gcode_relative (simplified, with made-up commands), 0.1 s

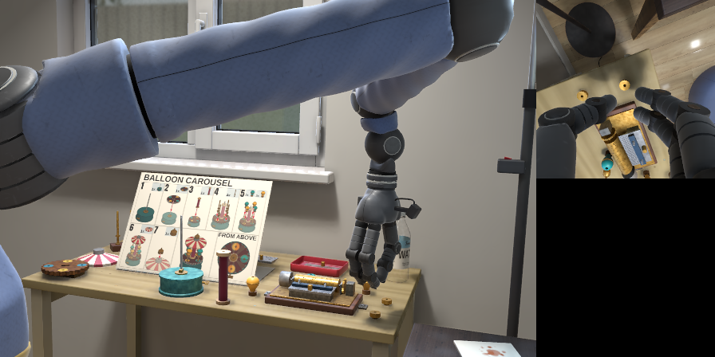R 756 -483 90, -2 2 -100, -95 31 2, 24, tips 0 -24 176, 15 22 178, -15 22 178. Camera -419 -803 446, 89 43 -14, 43 -90 2

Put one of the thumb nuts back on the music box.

G91 G1 X-0.9 Y-0.9 Z-2.6 A-0.1 B-0.1 C4.3 S24.3
